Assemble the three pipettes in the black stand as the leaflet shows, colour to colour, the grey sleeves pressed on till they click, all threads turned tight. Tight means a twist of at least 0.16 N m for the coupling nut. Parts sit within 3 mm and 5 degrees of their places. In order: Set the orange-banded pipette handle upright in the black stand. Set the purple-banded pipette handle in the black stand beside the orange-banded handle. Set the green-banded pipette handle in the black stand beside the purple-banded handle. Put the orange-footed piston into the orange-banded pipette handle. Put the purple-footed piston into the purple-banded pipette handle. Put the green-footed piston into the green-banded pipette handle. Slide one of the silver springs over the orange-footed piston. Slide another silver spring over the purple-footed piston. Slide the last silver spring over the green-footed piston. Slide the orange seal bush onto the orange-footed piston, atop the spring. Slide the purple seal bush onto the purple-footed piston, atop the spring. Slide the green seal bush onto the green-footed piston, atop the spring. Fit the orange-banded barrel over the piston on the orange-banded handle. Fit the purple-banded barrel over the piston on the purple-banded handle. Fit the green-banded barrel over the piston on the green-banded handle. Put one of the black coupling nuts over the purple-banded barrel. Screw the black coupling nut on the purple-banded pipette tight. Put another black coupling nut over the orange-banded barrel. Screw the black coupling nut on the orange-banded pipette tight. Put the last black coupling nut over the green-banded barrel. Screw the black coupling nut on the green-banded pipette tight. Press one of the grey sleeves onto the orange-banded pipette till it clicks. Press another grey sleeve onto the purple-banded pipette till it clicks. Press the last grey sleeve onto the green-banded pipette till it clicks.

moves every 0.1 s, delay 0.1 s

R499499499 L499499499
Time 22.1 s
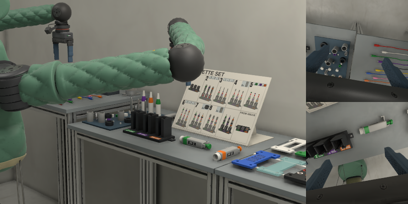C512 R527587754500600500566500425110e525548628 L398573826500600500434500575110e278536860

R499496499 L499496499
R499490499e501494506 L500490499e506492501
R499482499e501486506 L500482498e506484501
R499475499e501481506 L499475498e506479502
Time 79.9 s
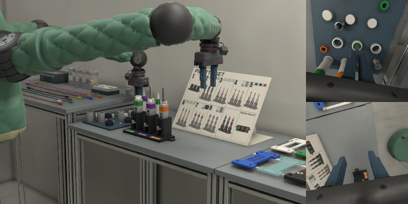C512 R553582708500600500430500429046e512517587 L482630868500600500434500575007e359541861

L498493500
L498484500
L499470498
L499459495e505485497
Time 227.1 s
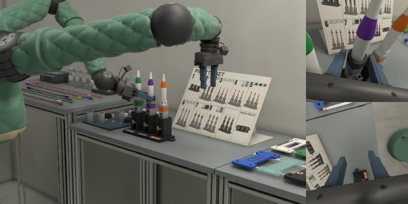C512 R553582708500600501430500429046e513517588 L500607782591537517519500402044e382506843

L499499502500460500500
L498498501500454500500
L496499501500453500500e554529459
L495499502501452500500e552529456
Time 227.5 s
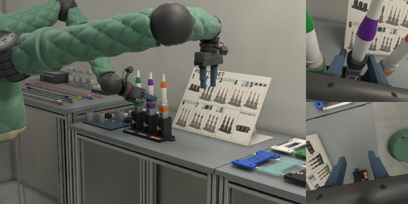C512 R553582708500600500430500429046e513517588 L500607783571538559564500423044e399514833

L494498501501455500500e545523457
L494497500500464500500e535510461
L495497499500476499500e525501468
L497497500501487499500e515500480
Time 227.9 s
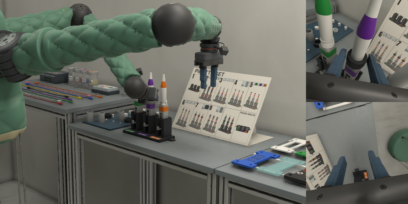C512 R553582709500600500430500429046e513517588 L499608783523538590597501475044e416521818

hold
hold
hold
hold
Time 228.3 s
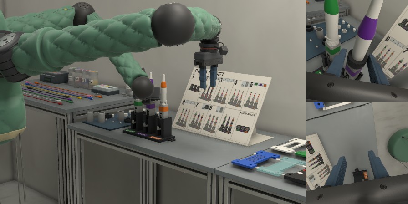C512 R552582708500600500430500429046e513517588 L499607783513537592599500486044e419520813

hold
L499498499500500500484
hold
L498498500
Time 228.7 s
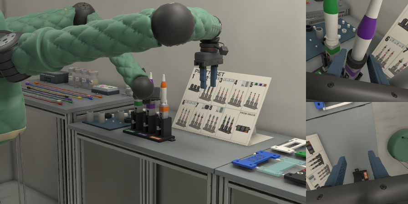C512 R553582708500600500430500429046e513517588 L499607783513537592599500486037e420520813

hold
L499499500500504500500e502497496
L499499500500511500500e499485496
L500499501500523500500
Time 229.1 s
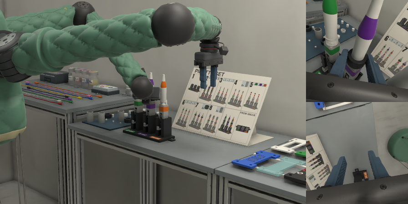C512 R553582708500600500430500429046e513517588 L499607783517537591598500482037e419519813

L501499501500535500500
L501499501500543500500e470470524
L501499500500547500500
L502499499500548500500
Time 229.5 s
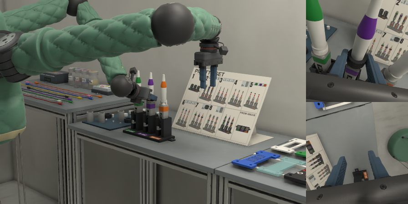C512 R552582708500600500430500429046e513517588 L500607783565537566571499430037e406503822

L501499498501548500500
L499499497501542501500
L497499497500531501500e460512537
L497499498501520501500e471520530
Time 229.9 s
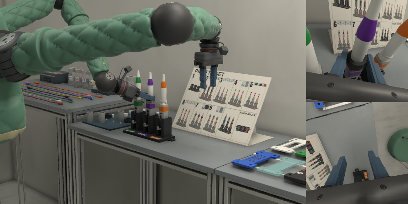C512 R553582709500600500430500429046e513517588 L501607782590537525527500404037e391499834

L498499499
hold
L499499499500502500500
hold
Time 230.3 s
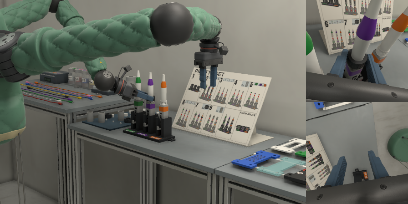C512 R553582708500600500430500429046e513517588 L500607782592537515516500401037e383503841

hold
L498499500500500500500e502509502
L498499501500497500500e503513503
L498499501500495500500e504517504
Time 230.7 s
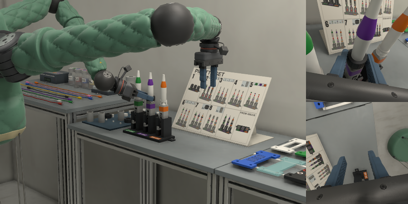C512 R553582708500600500430500429046e513517588 L500607782591537516517500401037e383504842

L498499500500495500510e506514501
L498499500500496500509e506510500
Le505506499
hold
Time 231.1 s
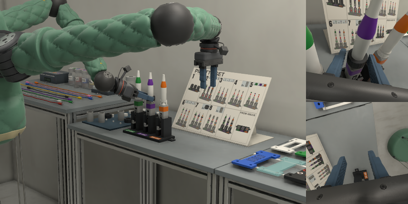C512 R553582708500600500430500429046e513517588 L500608782590537522523500403046e383509843

R498497500 L498497500
R499492499 L494494499e496511506
R501487497 L488489497e488516513
R509487488 L477482497e483505512
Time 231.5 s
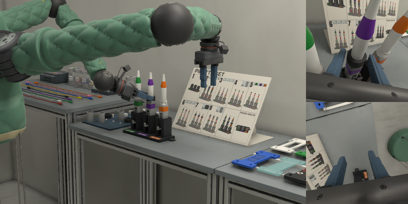C512 R553581708500600501430500429046e512517588 L499606781590537522523500403046e382509844

R519491478 L468475496500500501500e481488507
R526501471 L459473498500498502500
R526509470 L454475503499495503500
R520510478e501504500 L454484515498491504500
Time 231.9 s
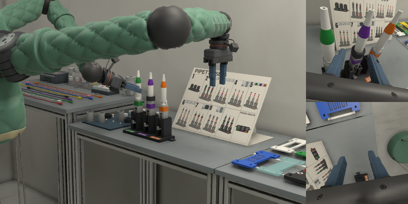C512 R562580699500600501430500429046e511519583 L485597780589539523525500403046e372506849

R512506487e502501503 L456495527498488506503
R505501496 L462507537497486508500e469513518
L469516542496485509500e473523518
L477523545496484509500e482518513
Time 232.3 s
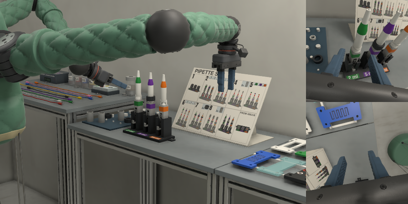C512 R567582694500600500430500429046e510521580 L467598794578550538544500410049e355505856

L481524545496483508500e485523512
L484526543495484508500e482533515
L483528544494484508500
L483527544494484507500
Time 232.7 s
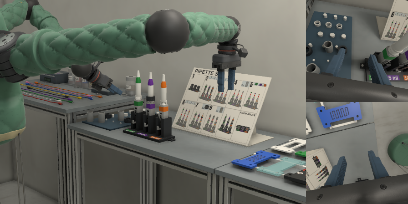C512 R567583694500600500430500429046e510522580 L461608810563560549561500421049e348513861

L483527544494484507500
L483528544493484506500
R498498500 L483527544493484506500e486525508
L483527545493484506500e483532509
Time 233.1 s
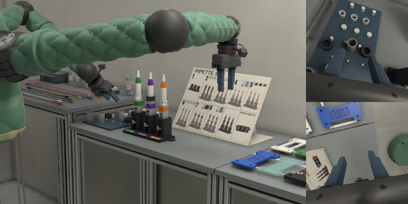C512 R567582694500600500430500429046e510521580 L454620829545570555578500437049e340519864

L483527544492484505500
L484525541492485504500
L486521535494487504500
L490515526495491503500
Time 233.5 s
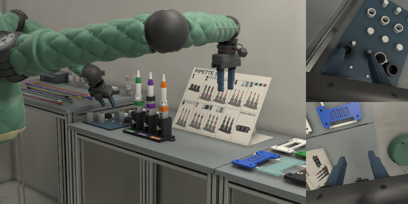C512 R567582694500600500430500429046e510522580 L447631847527579555590500456049e332529867

L493509517497494501500
L496503507
L498501502500499500500
hold
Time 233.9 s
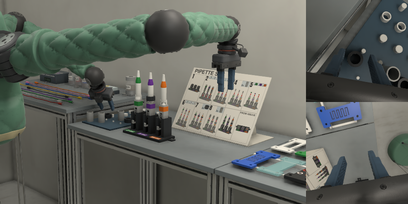C512 R567582694500600500430500429046e510522580 L445635853521582554593500463049e329532868

hold
L498503500
L498508500
L499514499
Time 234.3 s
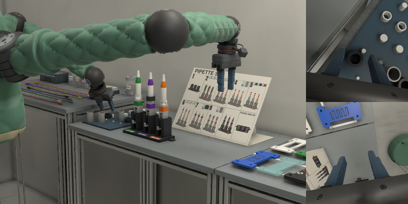C512 R567582694500600500430500429046e510522580 L445636853521582554593500463049e329533868

L499517499
L499515499
L498511500
Le508502499
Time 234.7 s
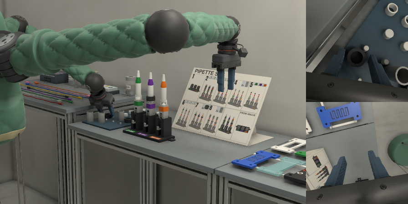C512 R567582694500600500430500429046e510522580 L445643852521582554593500463049e331537868

L498501500
hold
L499499500500500500460
L499498501500500500460
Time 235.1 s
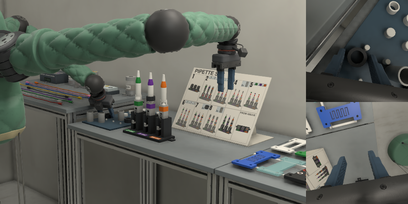C512 R567582694500600500430500429046e510521580 L445644852521582554593500463041e332537868

L499499501500500500460
L498499500
L498498500
L499492500
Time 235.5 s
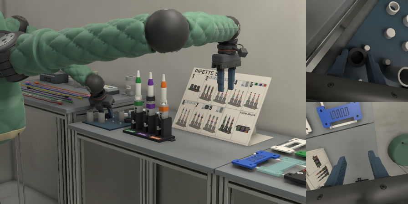C512 R567582694500600500430500429046e510521580 L445644852521582554593500463037e332537868

L499483500
L499469499
L501456497500498500500
L505449491500495500500e508475496
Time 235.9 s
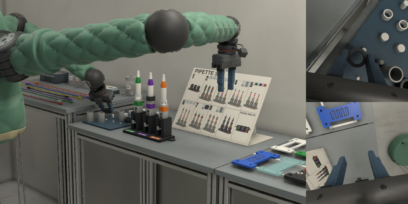C512 R567582694500600500430500429046e510521580 L445635852521582554593500463037e330533868

L510447485500492500500e518474494
L515450479500489500500e530476491
L520455474500486500500
L523461469500483500500
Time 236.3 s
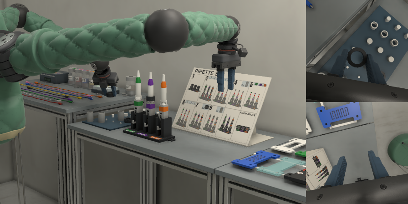C512 R567582694500600500430500429046e510521580 L451614845514582556597500476037e335523866

L524464467500482500500
L524465466500481500500e554487480
L525464465500481500500e555486477
L525464465500481500500e552488476
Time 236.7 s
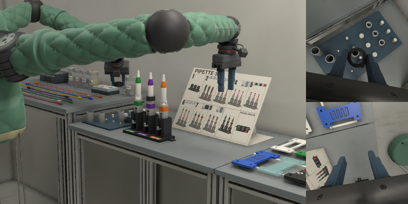C512 R567583694500600500430500429046e510521580 L462599831499582558600500502037e354515859

L524465466500482500500e549490475
L524465466500482500500e549480469
L525465466500482500500e549461458
L525464465500481499500e547457453
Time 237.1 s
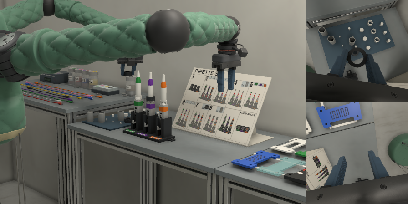C512 R567582694500600500430500429046e510521580 L473585817483582555596500529037e373507849

L525464465500481499500e543464453
L525464465500481500500e541471453
L524464466500481500500e539474451
L525464466500481499500e537477450
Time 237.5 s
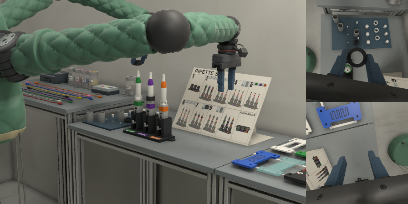C512 R567582694500600500430500429046e510521580 L485570802469581549584500554037e389489830

L525464466500482499500e536479447
L525463464499481500500e536483445
L525465465500481500500e534494452
L525466464500481499500e535505458
